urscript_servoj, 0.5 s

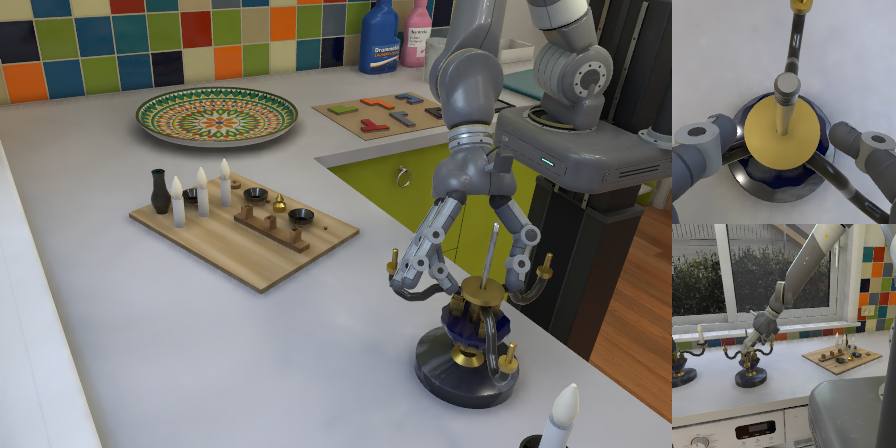R joints 14 28 44 119 28 19 6, 533 352 162, 19 59 -79, 95 -31 -1, 67, tips 0 -47 176, 30 108 170, 0 44 178, -30 107 170. Torso joints 835. Camera 1015 836 609, -40 -76 -50, -90 44 5
servoj([0.2357, 0.4927, 0.7716, 2.0725, 0.4917, 0.3352, 0.1090])
rq_move(143)
set_thumb([0.000, -0.047, 0.176])
set_index([0.030, 0.108, 0.170])
set_middle([0.000, 0.044, 0.178])
set_ring([-0.030, 0.107, 0.170])
set_torso([0.835])

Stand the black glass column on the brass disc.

servoj([0.2861, 0.4157, 0.7937, 2.0808, 0.4855, 0.4208, 0.0938])
rq_move(134)
set_thumb([0.000, -0.049, 0.176])
set_index([0.030, 0.124, 0.157])
set_middle([0.000, 0.047, 0.178])
set_ring([-0.030, 0.125, 0.157])
